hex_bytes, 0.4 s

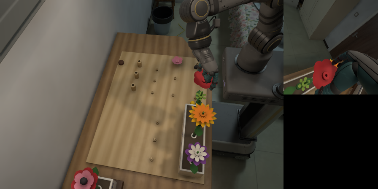R 167 532 386, 3 100 2, 32 1 -95, 45, tips 12 0 105, 13 78 105, 5 37 58. Base. Camera 878, -6 85 53, 100 7 0

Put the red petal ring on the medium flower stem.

80181A8AA800800800A11800800800800800800800800800800800800
